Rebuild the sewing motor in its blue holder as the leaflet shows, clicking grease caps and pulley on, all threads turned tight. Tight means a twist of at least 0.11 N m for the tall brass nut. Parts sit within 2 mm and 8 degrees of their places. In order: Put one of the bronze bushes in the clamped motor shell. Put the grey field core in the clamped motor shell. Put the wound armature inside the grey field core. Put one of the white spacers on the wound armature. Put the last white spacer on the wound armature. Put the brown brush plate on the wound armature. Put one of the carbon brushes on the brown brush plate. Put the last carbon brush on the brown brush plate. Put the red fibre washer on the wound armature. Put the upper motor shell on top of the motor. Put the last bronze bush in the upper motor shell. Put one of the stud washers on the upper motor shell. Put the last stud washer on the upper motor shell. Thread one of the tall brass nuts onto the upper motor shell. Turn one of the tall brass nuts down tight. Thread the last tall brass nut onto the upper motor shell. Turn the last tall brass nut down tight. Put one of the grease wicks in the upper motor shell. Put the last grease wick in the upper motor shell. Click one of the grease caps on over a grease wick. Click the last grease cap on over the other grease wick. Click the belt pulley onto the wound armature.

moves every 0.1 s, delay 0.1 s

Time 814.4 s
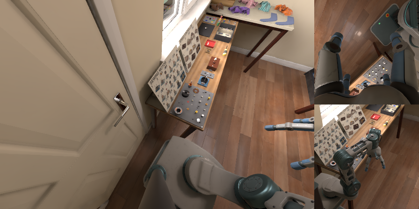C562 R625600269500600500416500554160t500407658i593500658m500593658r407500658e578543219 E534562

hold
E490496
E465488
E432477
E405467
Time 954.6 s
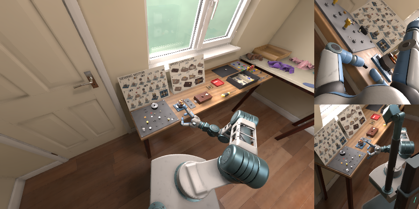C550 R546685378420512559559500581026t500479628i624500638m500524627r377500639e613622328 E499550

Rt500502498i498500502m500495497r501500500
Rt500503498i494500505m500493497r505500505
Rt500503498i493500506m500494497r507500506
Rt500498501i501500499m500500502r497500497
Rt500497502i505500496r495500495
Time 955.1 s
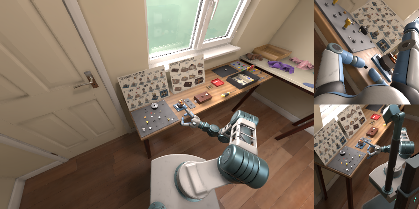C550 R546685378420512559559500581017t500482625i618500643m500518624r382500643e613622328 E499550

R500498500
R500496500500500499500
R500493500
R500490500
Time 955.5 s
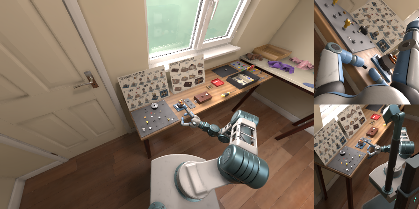C550 R546685378420512559559500581022t500479627i624500639m500520627r376500638e613621328 E499550

R500491500499500499500
R500493500498500498500
R500494500497500496500
R500494500495500493500
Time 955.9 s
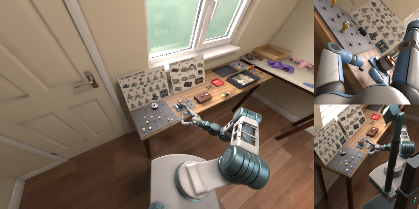C550 R546681378420514559559500581022t500479627i624500638m500520627r376500638e613616328 E499550

R499494500492500490500
R499494500490500487500
R499494500489499485500
R499495500487499483500
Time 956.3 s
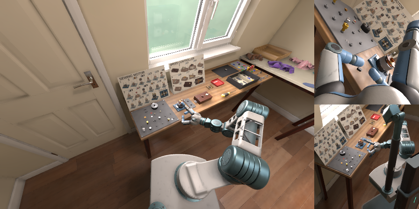C550 R546679378424531557560500580022t500479627i624500638m500520627r376500638e609600329 E499550

R500495499486497481500
R499495499485493479500
R499496499486486476500
R500497500487479474500
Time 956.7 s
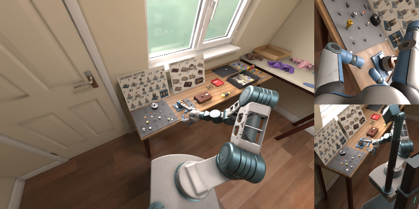C550 R546678377433560544555500583022t500479627i624500638m500520627r376500638e597576328 E499550

R501496500489472473500
R501496500491466472500
R500497500495461471500
R499498500498458472500
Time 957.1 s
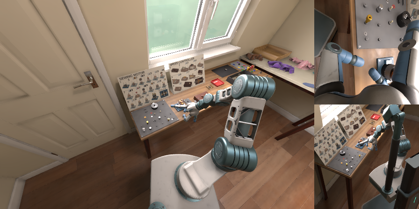C550 R547677376452587511520498598022t500479627i624500638m500520627r376500638e581563328 E499550

R499499500502456474500
R499500500506456476500
R499501500508460479500
R499502500509464483500e477497489
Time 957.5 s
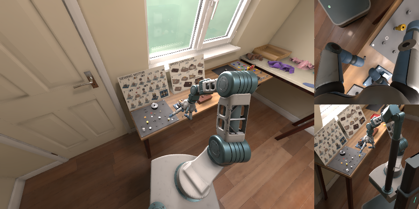C550 R549677375487599496458498591022t500479627i624500638m500520627r376500638e565560329 E499550

R499504500509470487500
R500505499509477490500
R499505500507486493500
R499505500504493496500
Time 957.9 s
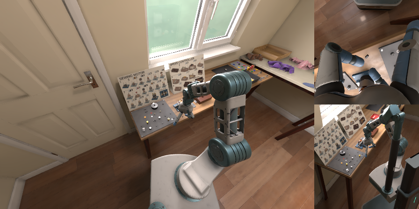C550 R549678375507599510421500562022t500479627i624500638m500520627r376500638e557559324 E499550

R499504499502498498500
R500502500
hold
hold
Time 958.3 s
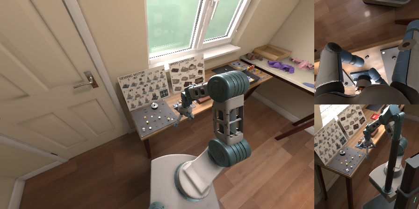C550 R549679376509599513419500559022t500479627i624500638m500520627r376500638e556559324 E499550

hold
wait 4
R501507501499499500500
R501515503499498501500t500503498i499500501m500496497r501500501
R501519503t500504500i500500499m500496500r500500501
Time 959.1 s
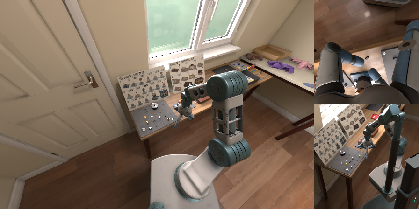C550 R549681376509599512419500559022t500479627i624500638m500520627r376500638e556559325 E499550

R501517501t500503498i499500501m500495497r501500501
R500513500500500500500t500502501i501500499m500499501r499500500
R500510500t500503498i498500502m500496497r503500502
Rt500499501i501500499m500501502r499500500
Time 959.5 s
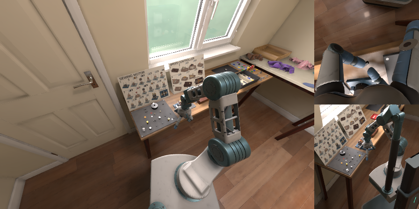C550 R549688376508599511418500558014t500483626i624500638m500516626r376500638e555563330 E499550

Rt500500501m500501502
Ri501500499
hold
Rt500505500m500495500
Rm500495500
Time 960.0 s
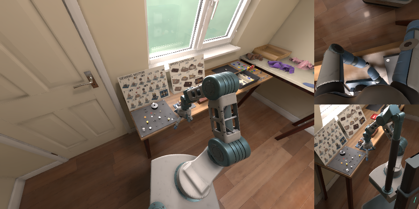C550 R549689376508599512418500558011t500485627i624500638m500515627r376500638e555564331 E499550

Rt500505500m500495500
Rt500505500m500495500
Rt500505500m500495500
Rt500504500m500495500
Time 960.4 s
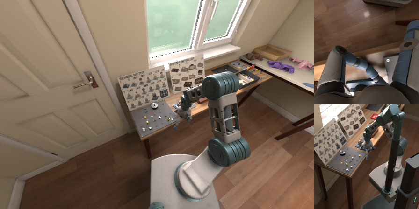C550 R549689376508599512418500558000t500491627i624500638m500510627r376500638e555564331 E499550

Rt500500499m500499499
Rt500501497i496500504m500498496r503500502
Ri493500506r505500504
Rt500503499m500497498r507500506
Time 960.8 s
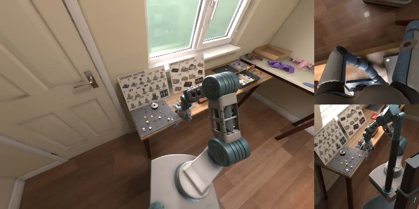C550 R549689376508599512418500558000t500492626i621500641m500509626r379500640e555564331 E499550

Rt500503499i494500505m500496498r507500505
Ri493500505r507500505
R500501500t500503497i493500505m500495496r507500505
R500500500i493500505r507500505
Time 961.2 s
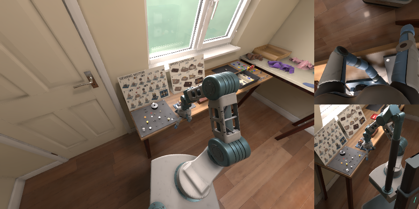C550 R549689376508599512418500558000t500492627i613500647m500509627r387500646e555564331 E499550

R500493500i493500505r507500505
R500486500i493500504r507500504
R500484500i496500502r507500504
R500488500i498500501r508500504
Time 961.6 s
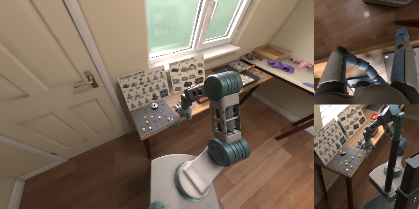C550 R549685376508599512418500558000t500492627i605500652m500509627r394500651e555562329 E499550

R500493500i496500502r507500504
hold
hold
Ri497500502
hold
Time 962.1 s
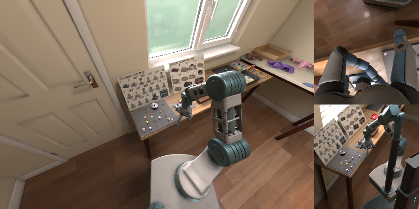C550 R549682376508599512418500558000t500492627i601500654m500509627r402500656e556560327 E499550

hold
Ri500500499r501500500
hold
hold
R500489501500499500500i498500501
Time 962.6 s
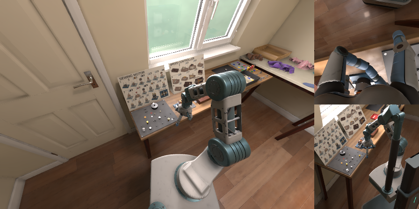C550 R549682376508599512418500558000t500492627i599500655m500509627r403500656e556560327 E499550

R500477502500497500500
R500466507499491499500
R501462513498483497500
R500466521498474495500
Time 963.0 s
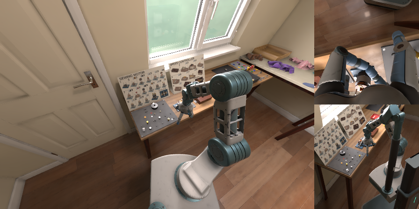C550 R549674378508599512415501553000t500492627i598500656m500509627r403500656e558557323 E499550

R500473526498466494500
R500483529498462493500
R500491530499461493500
R500497528500464494500
